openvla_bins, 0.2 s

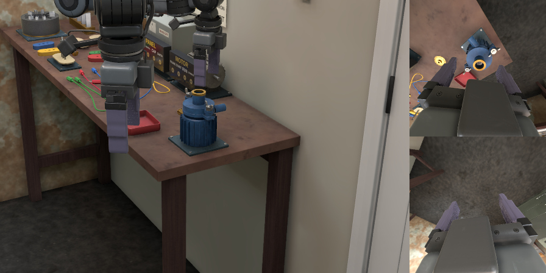R -126 -9 1077, -2 91 42, -8 42 -90, 94. L 6 -160 1781, -2 91 42, -33 39 -86, 94. Base. Camera 1622, 1 -91 -42

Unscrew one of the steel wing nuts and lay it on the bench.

128 128 128 128 128 128 255 127 129 130 127 129 128 255 128 128 128
